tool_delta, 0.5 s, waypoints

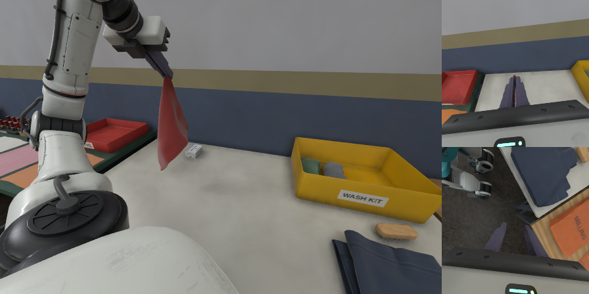R 418 240 -207, 7 98 16, 84 -15 53, 50. L -165 45 552, 15 62 77, 98 0 -20, 5. Base. Head 57 29. Camera 461, 0 48 88, 100 0 0

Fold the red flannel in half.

L500500500500500500501 B500500500
